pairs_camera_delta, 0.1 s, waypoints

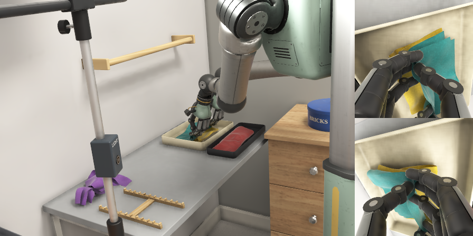R 150 18 1783, -20 86 47, 73 45 -51, 0, tips 0 -9 144, 23 -3 143, 0 8 147, -23 -4 145. L 79 61 1685, -19 86 47, -60 -48 64, 0, tips 0 9 144, 23 4 143, 0 -9 148, -23 4 144. Base. Camera 1393, -9 -95 -31

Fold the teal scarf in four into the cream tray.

R: position x=+3 y=+6 z=+0 rotation rx=-0.8 ry=+0.4 rz=-0.7 thumb thumb_x=+0 thumb_y=+12 thumb_z=-6 index index_x=+0 index_y=+0 index_z=+0 middle middle_x=+0 middle_y=-11 middle_z=-4 ring ring_x=+0 ring_y=-3 ring_z=-3 | L: position x=+3 y=+6 z=+0 rotation rx=-0.7 ry=+0.7 rz=-0.6 thumb thumb_x=+0 thumb_y=-13 thumb_z=-6 index index_x=+0 index_y=+0 index_z=+0 middle middle_x=+0 middle_y=+11 middle_z=-5 ring ring_x=+0 ring_y=+3 ring_z=-2 | base forward=+0 left=+0 turn_left=+0.0
